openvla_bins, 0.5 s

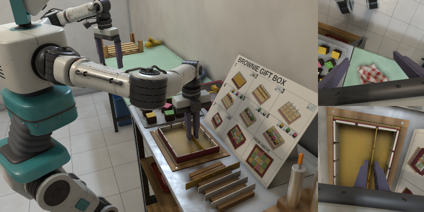R 124 109 1046, 8 88 46, 95 -21 24, 16. L -227 -204 1333, 8 88 47, -72 -27 64, 128. Base. Camera 620, -8 -88 -47

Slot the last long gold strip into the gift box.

130 108 96 131 157 143 32 128 128 128 128 128 128 255 128 128 128
